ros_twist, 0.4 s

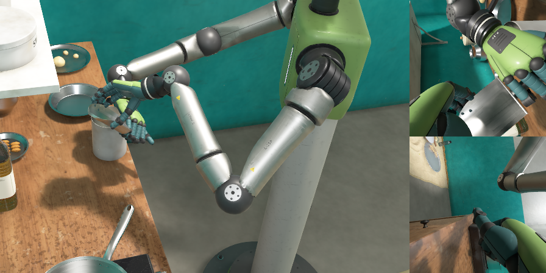R 551 179 111, 22 67 -71, -81 53 25, 0, tips 60 98 79, 22 54 82, 5 50 75, -12 48 72, -30 56 83. L 591 220 249, 58 52 -62, -65 76 2, 64, tips 16 -10 125, 21 -94 127, 4 -84 126, -13 -87 122, -27 -89 109. Camera 323 1380 1179, 0 -77 -64, -99 -8 9

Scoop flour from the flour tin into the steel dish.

right_twist: {linear: {x: -0.001, y: 0.006, z: -0.005}, angular: {x: 0.00, y: 0.00, z: 0.00}}
right_gripper: {position: 0.000}
right_thumb: {thumb_x: -0.012, thumb_y: 0.006, thumb_z: -0.003}
right_index: {index_x: 0.000, index_y: -0.002, index_z: -0.008}
right_middle: {middle_x: 0.000, middle_y: -0.002, middle_z: -0.006}
right_ring: {ring_x: 0.000, ring_y: 0.001, ring_z: -0.003}
right_little: {little_x: 0.003, little_y: -0.004, little_z: -0.004}
left_twist: {linear: {x: 0.000, y: 0.000, z: 0.000}, angular: {x: 0.00, y: 0.00, z: 0.00}}
left_gripper: {position: 0.049}
left_thumb: {thumb_x: 0.000, thumb_y: 0.000, thumb_z: 0.000}
left_index: {index_x: 0.000, index_y: 0.000, index_z: 0.000}
left_middle: {middle_x: 0.000, middle_y: 0.000, middle_z: 0.000}
left_ring: {ring_x: 0.000, ring_y: 0.000, ring_z: 0.000}
left_little: {little_x: 0.000, little_y: 0.000, little_z: 0.000}
